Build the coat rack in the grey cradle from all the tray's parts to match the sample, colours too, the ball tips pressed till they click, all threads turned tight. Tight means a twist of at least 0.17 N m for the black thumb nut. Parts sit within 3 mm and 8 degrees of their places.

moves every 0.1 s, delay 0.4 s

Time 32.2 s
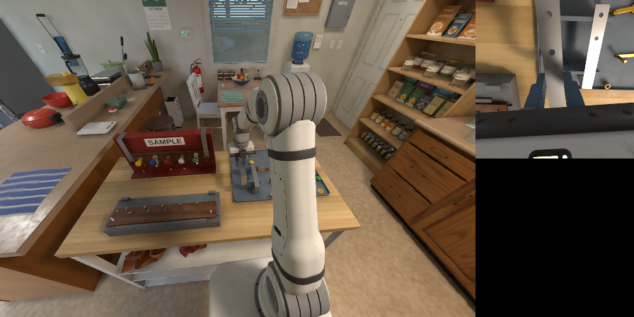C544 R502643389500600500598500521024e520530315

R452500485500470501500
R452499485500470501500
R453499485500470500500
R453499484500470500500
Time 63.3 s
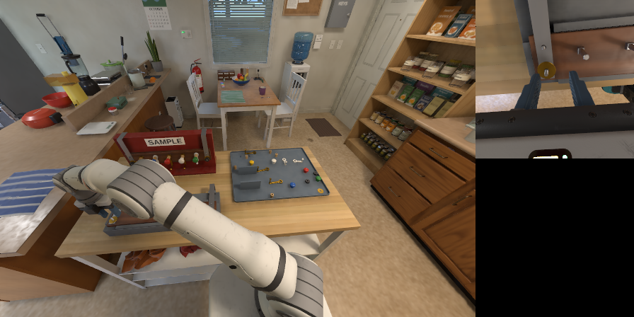C544 R371655331500600500600500509041e451567298

R571500514
R571500514
R571500514
R571500514
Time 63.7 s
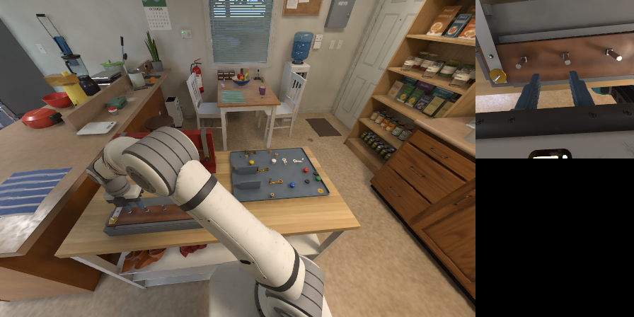C544 R397652336500600500600500509041e466548299

R571500514
R570500515
R570500515500499499500
R570500515
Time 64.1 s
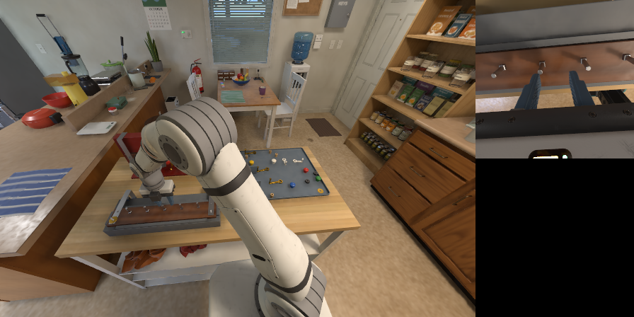C544 R426652341500600499600500509041e483536300

R571499515
R571499515
R571500515
R570500515
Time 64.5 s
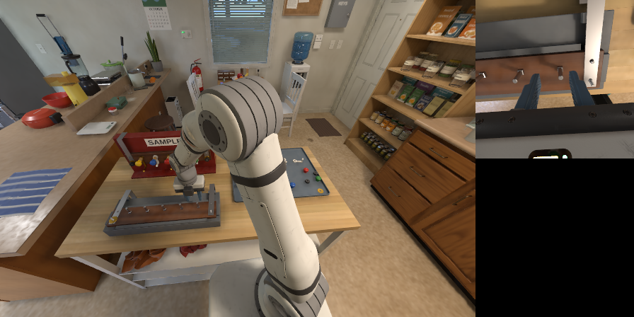C544 R455652347500600499600501510041e499528299

R570500515
R571500515
R571500515
R571500516
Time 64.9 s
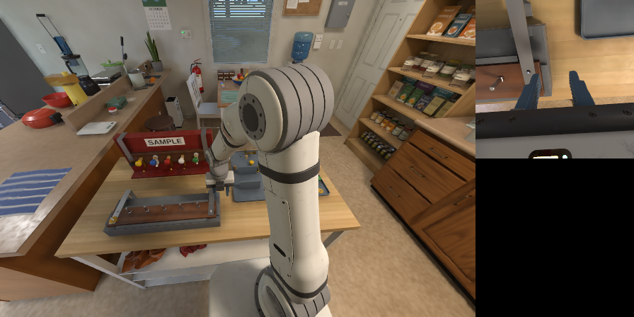C544 R484652352499600499600501510041e512524299

R571499516
R572499516
R572500516
R572500516
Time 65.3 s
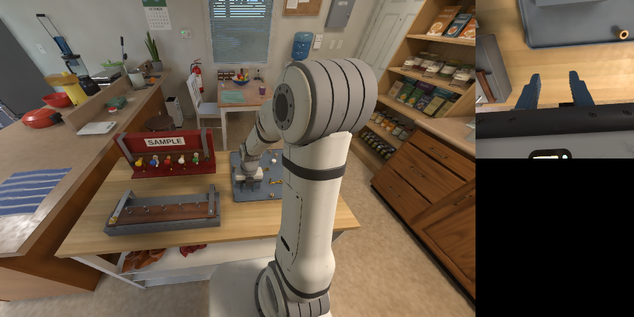C544 R513652358499600499599501510041e524523299

R572500516
R572500516501499499500
R572503516
R572507516
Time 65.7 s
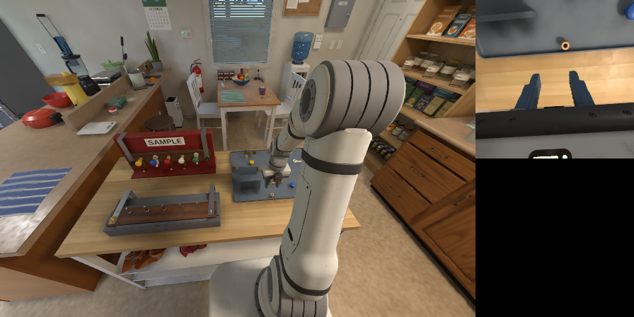C544 R542652363499600499599501510041e534523302

R572514516
R571522515
R568527515
R564528514
